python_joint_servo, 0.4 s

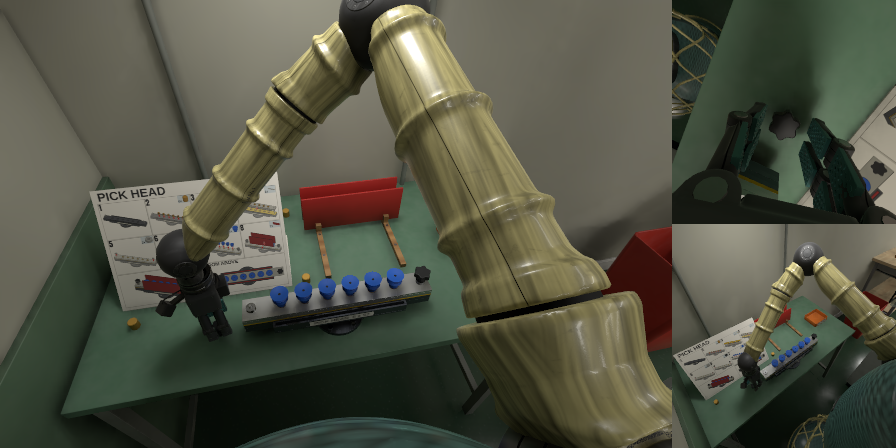R joints 116 8 46 114 102 45 -1, 580 77 905, 0 0 -100, 100 4 0, 51. Torso joints 723. Base. Head -22 44. Camera 128 -30 1576, 67 -27 -70, -37 -93 0
arm.servo_j([2.016, 0.139, 0.800, 1.993, 1.785, 0.783, -0.022])
arm.gripper.move(0.051)
torso.move(0.723)
base.move(0.000, 0.000, 0.000)
head.move(-0.384, 0.768)

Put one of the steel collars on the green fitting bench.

arm.servo_j([2.122, 0.249, 0.811, 2.089, 1.842, 0.826, -0.087])
arm.gripper.move(0.041)
